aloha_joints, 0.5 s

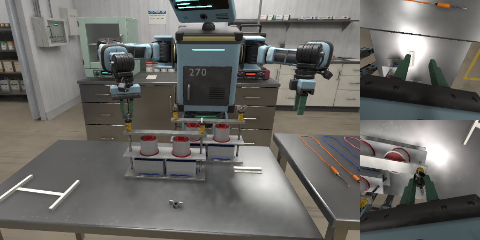R joints 109 51 -103 89 96 -84 13, 507 -332 268, 0 0 -100, 40 -92 0, 21. L joints 96 51 -77 88 87 -100 -60, 504 339 306, 0 0 -100, 99 -11 0, 42. Torso joints 509. Base. Camera 1397 -45 587, -93 -8 -35, -8 100 0
[1.671, 0.897, -1.342, 1.539, 1.523, -1.748, -1.052, 0.38, 1.898, 0.888, -1.791, 1.545, 1.674, -1.472, 0.229, 0.19, 0.509, 0.000, 0.000, 0.000]

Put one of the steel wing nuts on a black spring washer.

[1.671, 0.898, -1.341, 1.540, 1.523, -1.748, -1.052, 0.38, 1.892, 0.888, -1.788, 1.547, 1.670, -1.471, 0.230, 0.00, 0.509, 0.000, 0.000, 0.000]
